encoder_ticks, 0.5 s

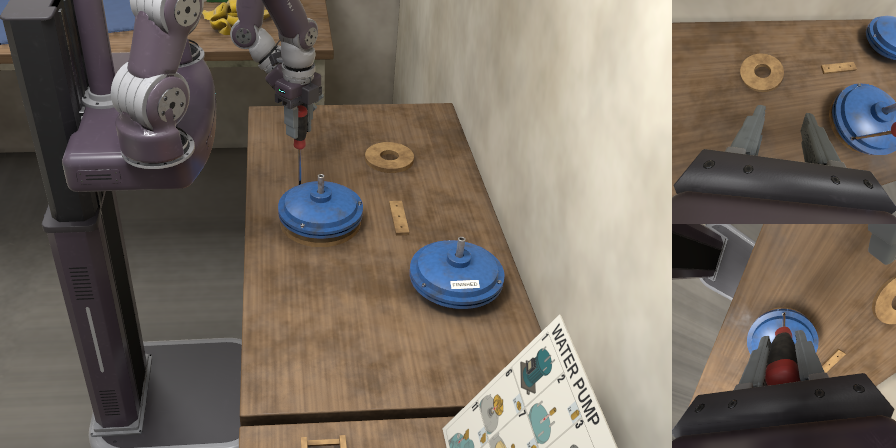R joints -46 21 37 90 -1 32 95, 326 84 197, 0 -1 -100, 75 67 -1, 31. L joints 37 23 48 123 133 55 -15, 367 250 170, 68 -25 -69, -34 -94 0, 48. Torso joints 809. Base. Camera 261 -1403 1080, 8 79 -61, 100 -9 2
1525,2290,2470,3073,2041,2413,3126,31,2464,2313,2593,3443,3557,2671,1883,48,809,0,0,2048

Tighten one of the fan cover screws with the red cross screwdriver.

1535,2297,2468,3069,2049,2409,3861,1,2465,2313,2592,3443,3556,2671,1883,48,809,0,0,2048
